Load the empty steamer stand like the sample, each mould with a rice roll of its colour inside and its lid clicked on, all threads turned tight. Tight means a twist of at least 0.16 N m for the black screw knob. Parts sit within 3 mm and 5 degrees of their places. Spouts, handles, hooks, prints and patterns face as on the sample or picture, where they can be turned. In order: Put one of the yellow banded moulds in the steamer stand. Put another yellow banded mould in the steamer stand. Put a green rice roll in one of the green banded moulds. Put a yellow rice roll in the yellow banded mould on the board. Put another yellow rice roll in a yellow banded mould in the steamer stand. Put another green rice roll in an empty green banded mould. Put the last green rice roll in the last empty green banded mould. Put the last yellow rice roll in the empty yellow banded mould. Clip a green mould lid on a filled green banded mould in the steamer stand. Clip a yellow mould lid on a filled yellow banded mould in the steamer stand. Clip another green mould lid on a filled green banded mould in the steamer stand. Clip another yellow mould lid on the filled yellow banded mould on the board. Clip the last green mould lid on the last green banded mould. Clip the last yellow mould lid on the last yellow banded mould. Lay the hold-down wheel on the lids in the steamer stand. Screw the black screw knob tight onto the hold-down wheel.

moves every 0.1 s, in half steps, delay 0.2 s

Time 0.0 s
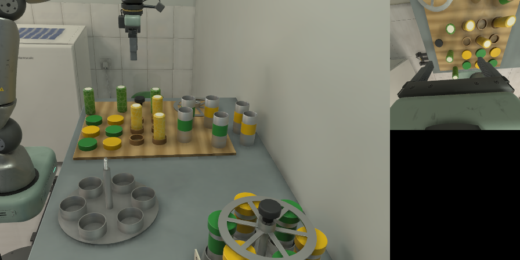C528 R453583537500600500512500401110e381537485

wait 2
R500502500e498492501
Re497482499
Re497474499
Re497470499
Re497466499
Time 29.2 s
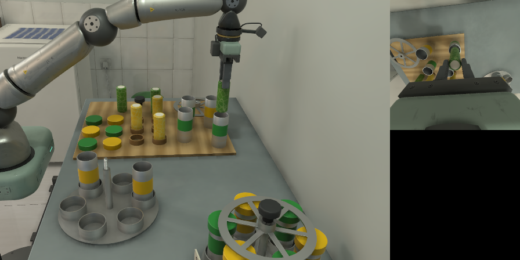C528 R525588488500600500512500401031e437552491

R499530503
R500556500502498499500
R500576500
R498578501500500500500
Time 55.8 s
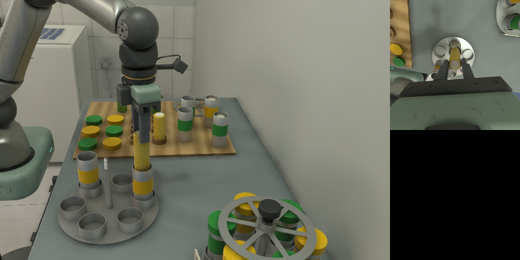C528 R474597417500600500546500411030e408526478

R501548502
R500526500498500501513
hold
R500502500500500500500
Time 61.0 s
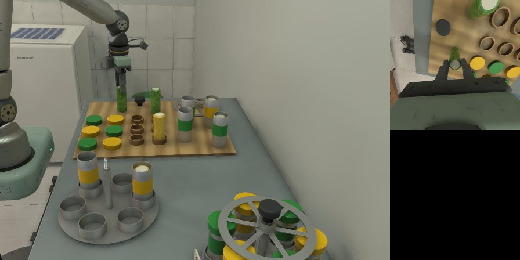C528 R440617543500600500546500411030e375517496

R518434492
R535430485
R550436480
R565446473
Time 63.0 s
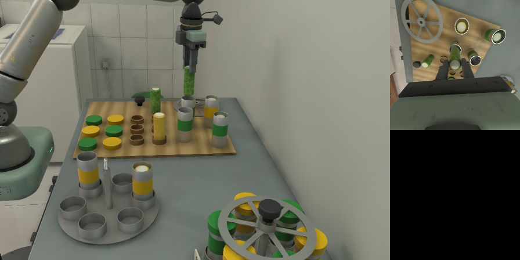C528 R500589518500600500546500411030e410533507

R500530500501500502500
R500556500
R499576498
R498578501
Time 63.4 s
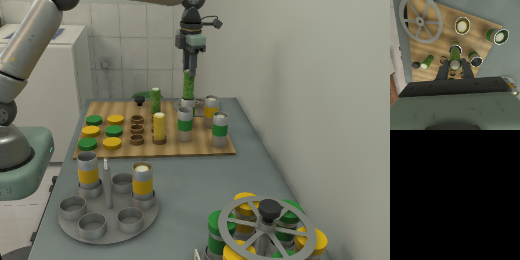C528 R500593518499600500546501411030e410533507

R501568502
R500546500
R499526498502500499513
R500510500
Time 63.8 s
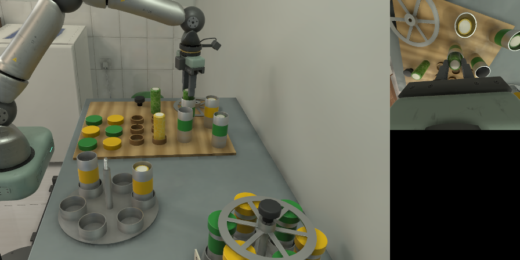C528 R500610518499600500546501411030e411534508

hold
hold
hold
R497492503
R490482507498500501507
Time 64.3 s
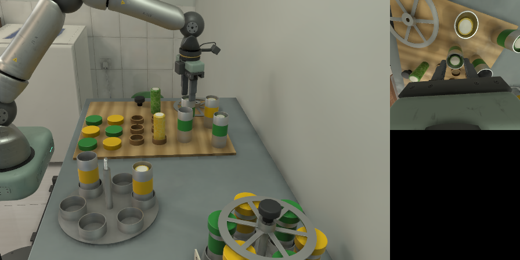C528 R500612518499600501546501411043e412535509

R470478524
R452480540
R438482551e447474510
R432488557
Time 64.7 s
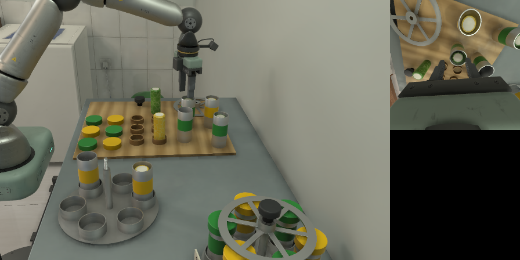C528 R498609519499600500546501411050e409533509

R429492560
R432496557
R438506551500500500500
R451514543
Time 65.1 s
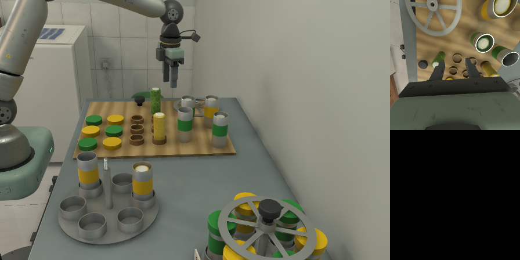C528 R482606533499600500546500411050e397527510

R470520526
R488522510500500500500
R496514501
R500504500
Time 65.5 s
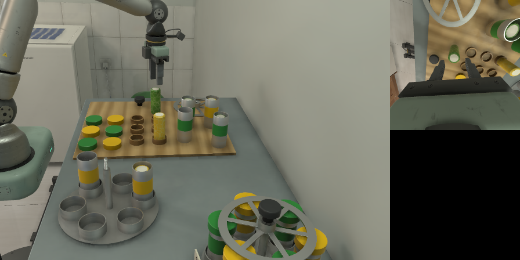C528 R471608542500600500546500411050e390525510

hold
hold
R500510500
R500520500
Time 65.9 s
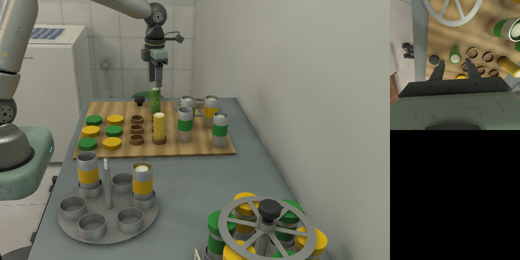C528 R471610542500600500546500411050e390525510

R502528499
R502532499
R500526500
R498514501
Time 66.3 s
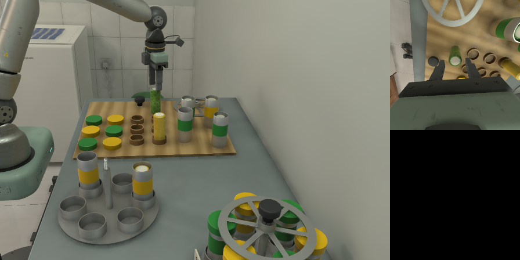C528 R471614542500600500546500411050e391525511

hold
hold
R500500500500502500479
hold
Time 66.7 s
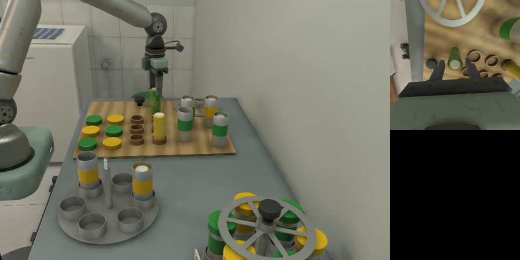C528 R471618542500600500546500411050e392526512

hold
hold
R500498500
R500486500
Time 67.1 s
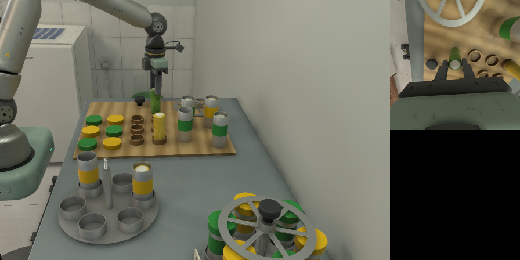C528 R471618542500600500545500411033e392526512

R503470497
R512460479
R523452459
R534448441
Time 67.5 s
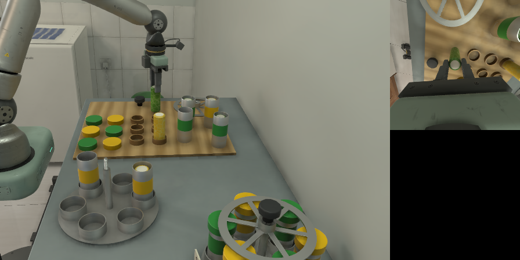C528 R471615542500600500545500411030e392525511

R540446429
R543446424e514498483
R543448424e517502486
R544452425e522504485
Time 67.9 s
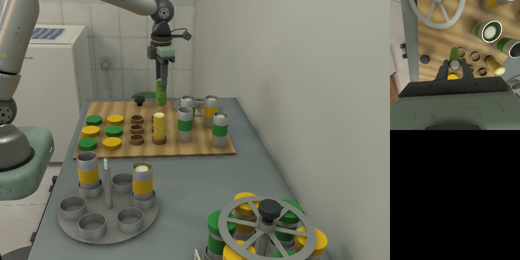C528 R477605532500600500545500411030e393524506

R544452421e526506483
R544454421
R545460423
R540472429
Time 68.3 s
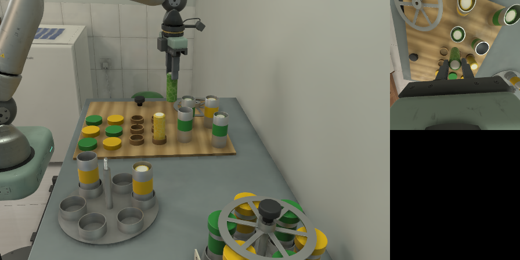C528 R488592512500600500545500411030e398525502

R531488440
R520506462
R510518484
R503514497
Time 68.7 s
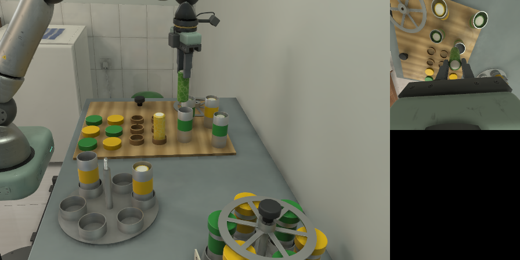C528 R496586497499600500545500411030e406528499

R502504499
hold
hold
R500512500499498498500
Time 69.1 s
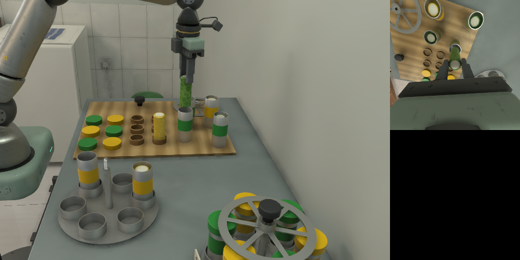C528 R498588494500600500545500411030e408528499

R500530500
R501556502
R501576502
R500578500
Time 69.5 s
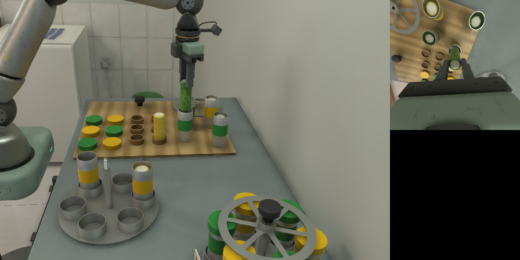C528 R498592494500600500546500411030e407528499

R499568498e512512513
R500548500
R498526501500500500513
hold
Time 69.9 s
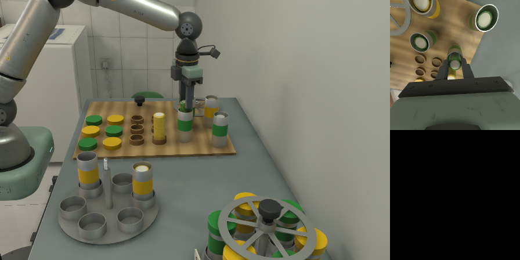C528 R498608494500600500546500411030e410530501

R500502500
hold
R500498500
R495490497
R486480496500500500507
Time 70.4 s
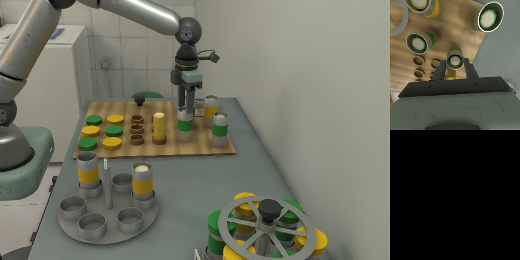C528 R498612495500600500546500411043e410531501

R462478491
R434482485
R423492482
R429504482
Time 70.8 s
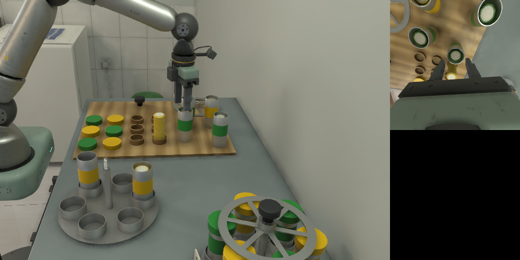C528 R494608493500600500546500411050e406528500

R454514487
R477516495
R493512498
hold
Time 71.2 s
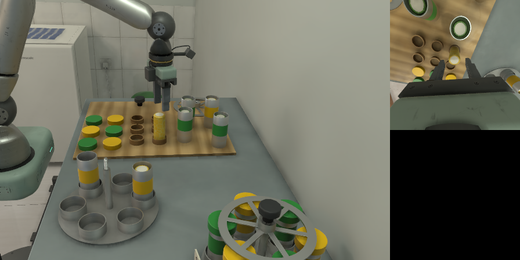C528 R479609490501600500546500411050e393521494

hold
hold
R501510502
R501520502
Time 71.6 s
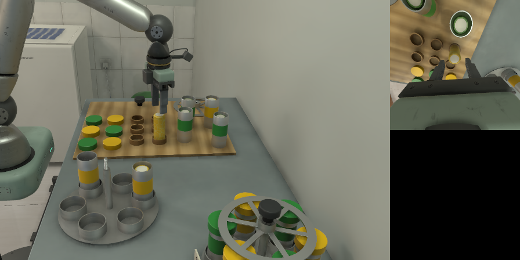C528 R478610490500600500546500411050e393521494

R501530502
R500532500
R500524500
R500514500
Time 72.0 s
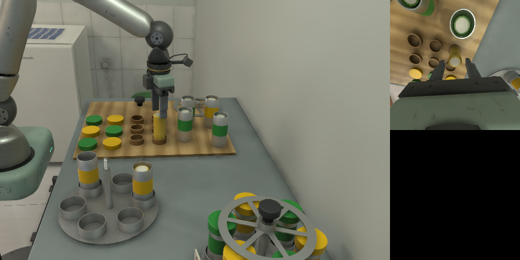C528 R478615490500600500546500411050e394522495

R501506502
hold
R500500500500500500479
hold
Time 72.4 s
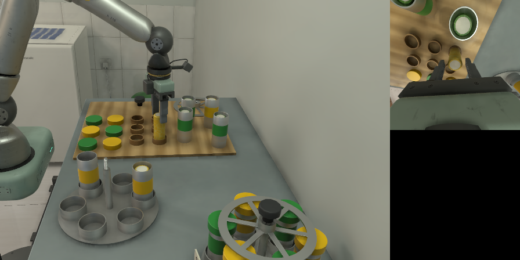C528 R478618490500600500546500411050e396522495

hold
hold
R500496500
R500482500
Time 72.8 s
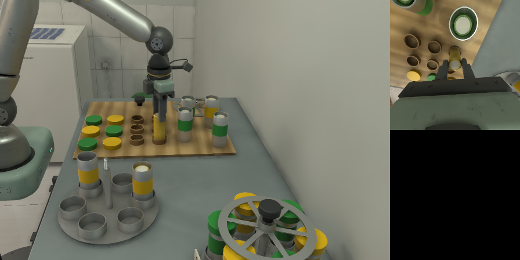C528 R478618490500600500546500411032e396522495

R499466498
R488460483
R478458465
R466456439
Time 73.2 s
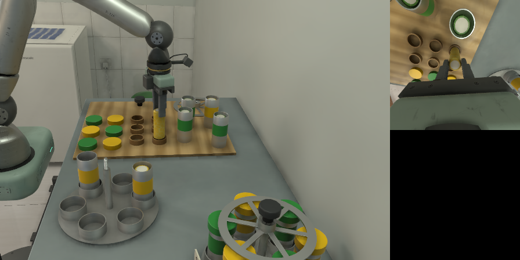C528 R478613489500600500546500411030e394522494

R456458421
R450460415
R450462413
R449462411
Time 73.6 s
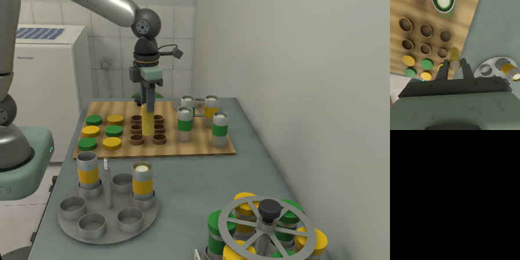C528 R470604475501600500546500411030e385518486

R448464414
R448466414
R449466411
R449468411
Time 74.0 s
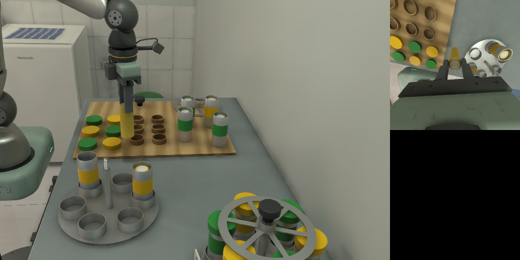C528 R458595455501600500546500411030e374515477

R450470413
R453476416
R456486421e483500485
R471502446
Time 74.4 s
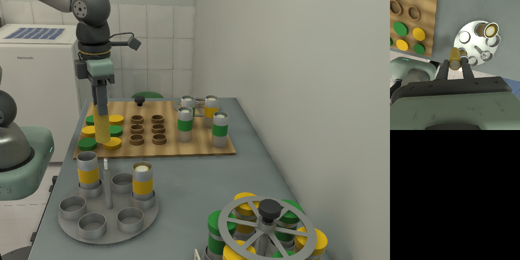C528 R447589436501600500546500411030e365515471

R486514475
R495510491
R497502497
R500500500
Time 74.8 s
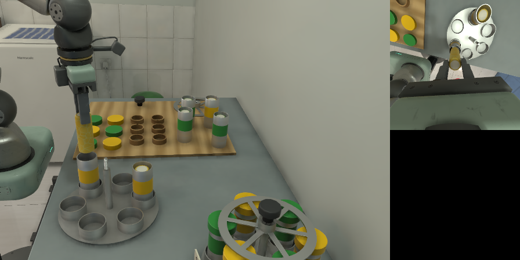C528 R441589426500600500546500411030e363515469

hold
hold
hold
R498514501
R498532501
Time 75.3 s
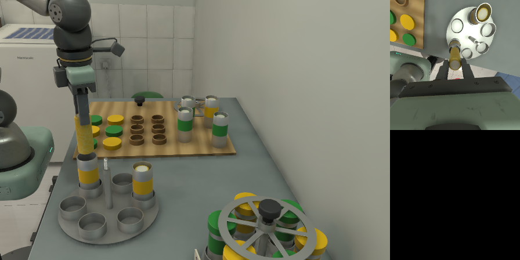C528 R441590425500600500546500411030e363515469

R500556500
R500574500
R500576500
R500568500
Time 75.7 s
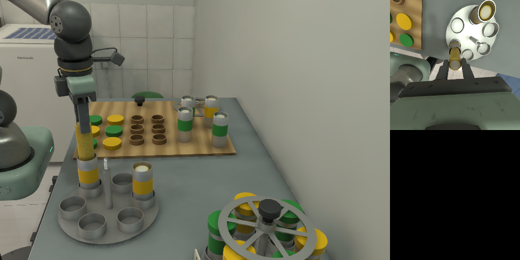C528 R441597426500600500546500411030e366515470

R500548500
R498526501500500500513
R498510501
hold
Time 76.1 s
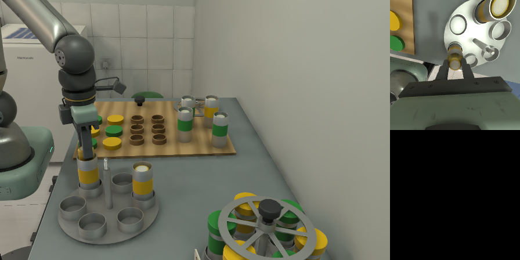C528 R441612426500600500546500411030e374515474

hold
R500498500
R500488506
R497478516500500500526
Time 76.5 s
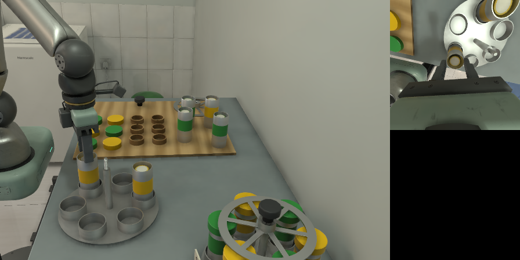C528 R441613426500600500546500411043e375515474

R490480543
R484488570
R480498590
R477506600
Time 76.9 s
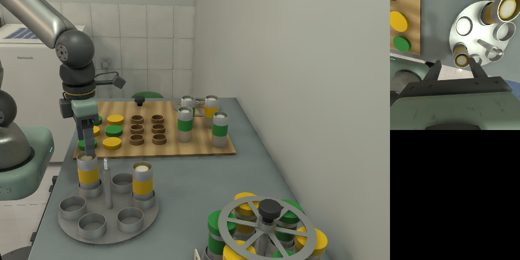C528 R439609433500600500546500411069e367515471

R476512604
R477516606
R478518603
R478520603e488504489
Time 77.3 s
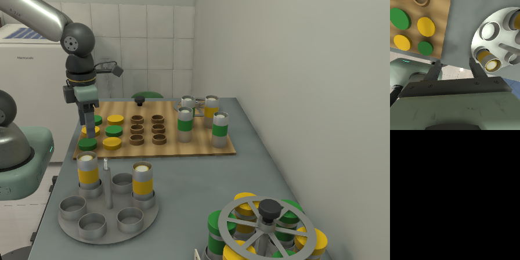C528 R434611455500600499546499411069e353516465

R478522603
R478522603
R478522603
R478524603
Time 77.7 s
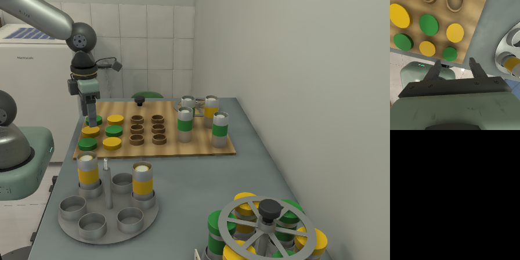C528 R429615478500600499546499411069e349516463

R478528603
R477530601
R480532596
R482536590
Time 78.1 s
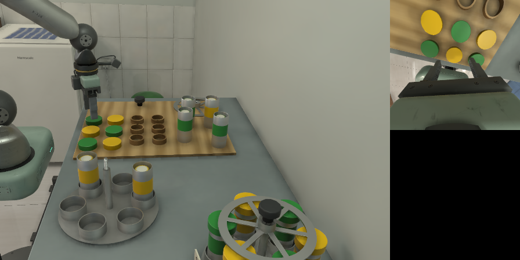C528 R425620498500600499546499411069e353515466

R488534562
R496528533
R500518513
hold
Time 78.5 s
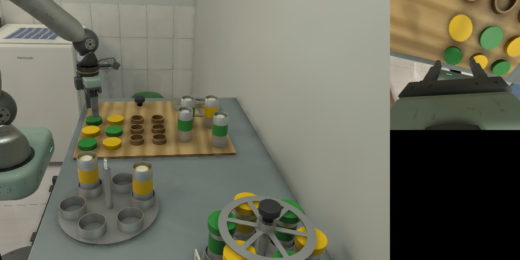C528 R420628517500600499546499411069e362514474

hold
hold
R500510500
R500520500
R502528499
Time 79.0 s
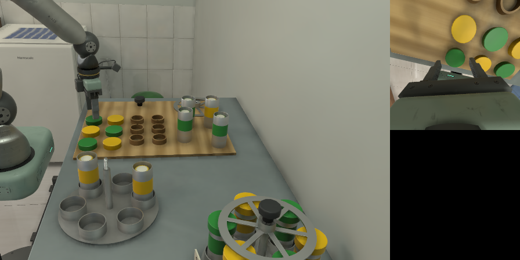C528 R420630518500600500546500411069e363514476

R502532499
R500526500
R500514500
hold
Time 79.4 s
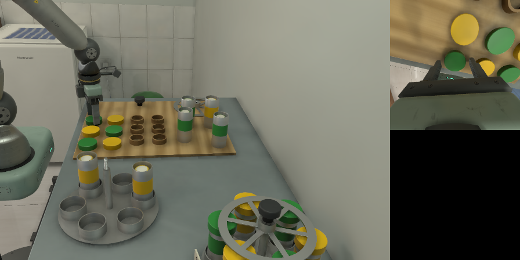C528 R421635518500600500546500411069e367515480

R500502500
R500500500500500500460
R500500500500500500460
R500500500500500500460
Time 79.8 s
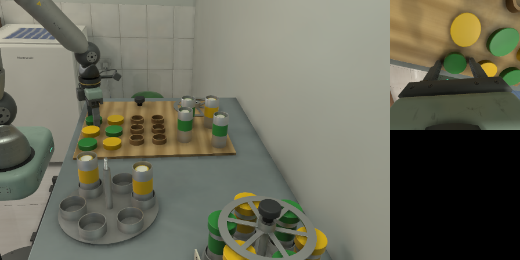C528 R421638518500600500546500411069e368515481

R500500500500500500490
R500496500500500500490
R504482499500500500490
R513466496
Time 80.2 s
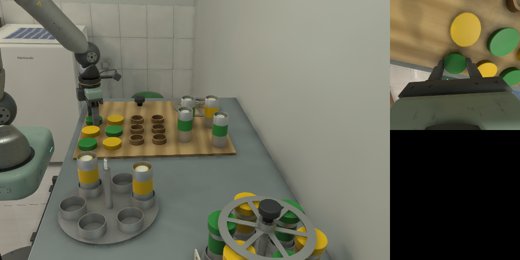C528 R421638518500600500546500411054e368515481

R540454487
R567448479
R586452475
R594458473
